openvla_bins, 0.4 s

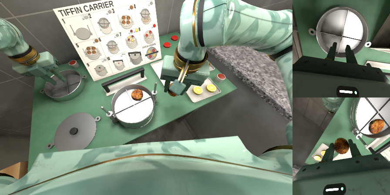R 98 -27 344, 1 45 89, -98 -19 11, 45. L -405 -78 448, 0 46 89, 90 -39 20, 29. Base. Camera 435, 0 -46 -89

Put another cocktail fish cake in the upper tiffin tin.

61 156 106 127 132 135 100 128 128 128 128 128 128 66 128 128 128
